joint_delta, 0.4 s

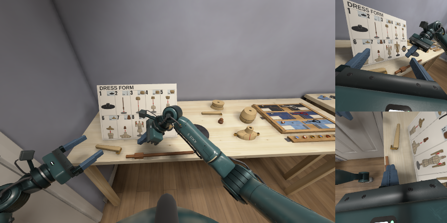R joints 42 1 -42 87 -121 83 -48, 455 120 99, -2 68 -74, 98 15 10, 0. L joints -31 29 26 125 -70 40 -69, 393 291 152, 82 -57 -4, -57 -82 0, 110. Torso joints 362. Base. Camera 116 0 524, 80 -1 -60, -1 -100 0

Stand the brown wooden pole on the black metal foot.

R435567535558547502514550 B500500500
